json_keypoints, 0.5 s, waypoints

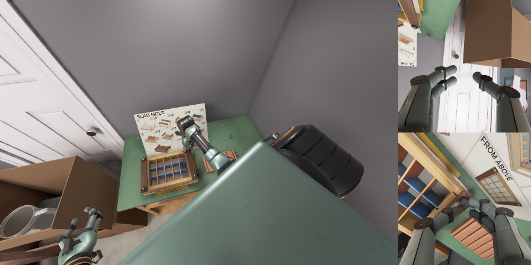R 475 -263 956, 0 0 -100, 42 -91 0, 14, tips 0 -16 145, 12 15 146, -12 15 146. L 395 242 1142, 91 0 -42, -1 100 -2, 28, tips 0 23 145, 12 -22 146, -12 -22 146. Base. Camera 109 -47 1687, 46 -38 -80, -63 -77 0
{"right": {"points": [475.3, -262.8, 1076.1, 468.3, -248.0, 956.1, 482.3, -278.5, 956.2], "thumb": [0.0, -15.6, 144.6], "index": [11.5, 15.1, 146.3], "middle": [-11.5, 15.1, 146.3]}, "left": {"points": [285.9, 241.3, 1192.7, 394.4, 265.5, 1141.5, 394.9, 217.6, 1142.3], "thumb": [0.0, 23.3, 145.1], "index": [11.5, -21.7, 146.2], "middle": [-11.5, -21.7, 146.1]}, "base": [0.0, 0.0, 0.000]}

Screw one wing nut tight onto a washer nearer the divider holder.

{"right": {"points": [475.2, -263.2, 1089.5, 464.8, -245.4, 969.4, 485.1, -281.8, 969.5], "thumb": [0.0, -21.8, 145.6], "index": [11.5, 20.1, 146.3], "middle": [-11.5, 20.1, 146.3]}, "left": {"points": [285.6, 241.0, 1192.7, 394.1, 265.1, 1141.6, 394.6, 217.5, 1142.4], "index": [11.5, -21.8, 146.1], "middle": [-11.5, -21.8, 146.1]}, "base": [0.0, -0.1, 0.000]}
